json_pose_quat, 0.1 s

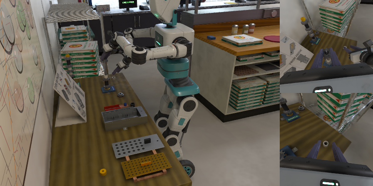R 443 -297 74, 48 -52 -71, -73 -68 0, 50. L 536 -117 271, 41 -58 -71, -82 -58 0, 29. Base. Camera 583 1548 818, -16 -87 -46, -98 20 -3
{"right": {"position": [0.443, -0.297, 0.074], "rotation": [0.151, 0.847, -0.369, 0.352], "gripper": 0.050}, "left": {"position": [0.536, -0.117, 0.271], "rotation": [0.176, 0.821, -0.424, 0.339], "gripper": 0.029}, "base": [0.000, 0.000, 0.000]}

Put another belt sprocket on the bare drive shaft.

{"left": {"position": [0.536, -0.117, 0.261], "gripper": 0.000}}
